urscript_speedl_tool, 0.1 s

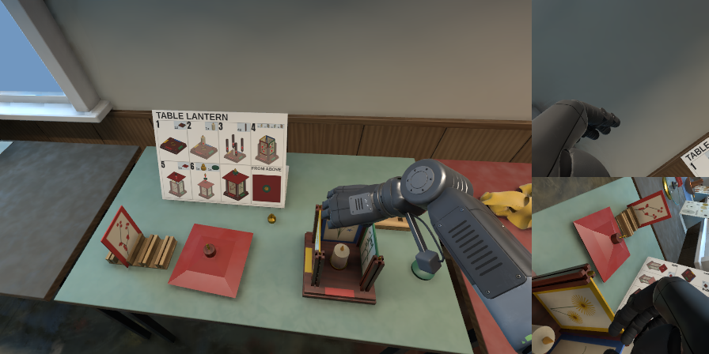R 136 517 322, 9 91 41, -100 8 2, 13, tips 16 33 124, 21 61 125, 4 60 124, -12 63 122, -28 65 109. L -448 164 393, 11 87 49, -19 50 -85, 96, tips 15 12 123, 21 -106 124, 4 -106 125, -13 -107 122, -28 -104 102. Base. Camera 750, -5 75 66, 100 6 0

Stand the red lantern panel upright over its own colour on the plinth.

speedl(in_tool([-0.025, 0.233, -0.007, -0.02, -0.03, 0.07]), a=5) # right
rq_move(216) # right
set_thumb([0.000, 0.000, 0.000]) # right
set_index([0.000, 0.000, 0.000]) # right
set_middle([0.000, 0.000, 0.000]) # right
set_ring([0.000, 0.000, 0.000]) # right
set_little([0.000, 0.000, 0.000]) # right
speedl(in_tool([-0.002, -0.002, 0.002, 0.00, 0.00, 0.00]), a=5) # left
rq_move(0) # left
set_thumb([0.000, 0.000, 0.000]) # left
set_index([0.000, 0.000, 0.000]) # left
set_middle([0.000, 0.000, 0.000]) # left
set_ring([0.000, 0.000, 0.000]) # left
set_little([0.000, 0.000, 0.000]) # left
set_base([0.000, 0.000, 0.00])
